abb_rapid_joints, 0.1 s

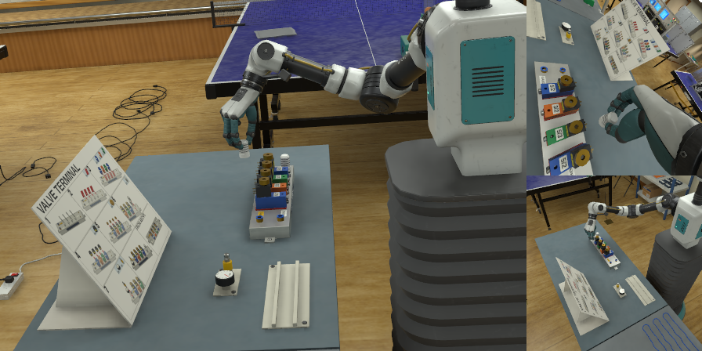R joints 26 50 88 75 -87 -41, 493 -438 164, 0 0 -100, 71 70 0, 17, tips 15 30 124, 24 63 125, 6 62 125, -10 43 56, -22 42 51. Torso joints 372. Base. Camera 275 1419 795, 9 -93 -36, -99 -6 -9
MoveAbsJ [26.3,49.5,88.3,74.7,-86.5,-41.4], vmax, fine, tool0;
g_MoveTo 17.5;
Set_thumb [15.2,30.3,123.9];
Set_index [23.9,63.1,125.1];
Set_middle [6.4,62.4,125.4];
Set_ring [-10.5,42.6,55.8];
Set_little [-21.7,41.6,51.0];
Set_torso [371.8];
Set_base [0.0,0.0,0.0];

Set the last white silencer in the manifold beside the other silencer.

MoveAbsJ [24.7,56.7,81.7,81.5,-83.3,-46.6], vmax, fine, tool0;
g_MoveTo 2.4;
Set_thumb [16.2,45.8,119.0];
Set_index [22.7,56.2,123.2];
Set_middle [6.1,54.2,122.2];
Set_ring [-10.7,42.9,55.4];
Set_little [-20.9,40.7,51.8];
Set_base [-0.1,-0.1,0.0];
